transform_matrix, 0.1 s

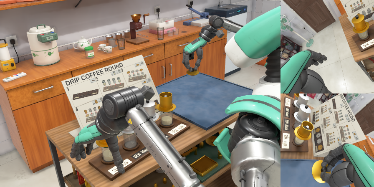R 471 -266 218, 0 0 -100, 73 69 0, 7, tips 15 35 124, 24 58 125, 6 54 124, -10 41 61, -21 40 55. L 349 447 243, 0 0 -100, -100 1 0, 96, tips 15 12 123, 21 -106 124, 4 -106 125, -13 -107 122, -28 -104 102. Base. Camera -84 818 685, 56 -70 -43, -80 -60 -7
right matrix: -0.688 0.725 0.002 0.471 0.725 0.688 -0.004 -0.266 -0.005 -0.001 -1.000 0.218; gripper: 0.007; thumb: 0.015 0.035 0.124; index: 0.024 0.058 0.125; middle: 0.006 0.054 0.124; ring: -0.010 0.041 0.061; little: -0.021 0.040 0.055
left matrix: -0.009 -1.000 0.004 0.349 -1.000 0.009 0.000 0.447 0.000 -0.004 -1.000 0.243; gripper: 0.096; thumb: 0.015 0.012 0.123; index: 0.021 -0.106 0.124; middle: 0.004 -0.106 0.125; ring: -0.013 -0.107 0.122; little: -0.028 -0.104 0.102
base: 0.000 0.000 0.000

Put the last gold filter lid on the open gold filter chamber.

right matrix: -0.689 0.725 0.004 0.474 0.725 0.689 0.000 -0.209 -0.003 0.003 -1.000 0.218; gripper: 0.000; thumb: 0.015 0.038 0.123; index: 0.024 0.056 0.124; middle: 0.006 0.053 0.124; little: -0.020 0.040 0.056
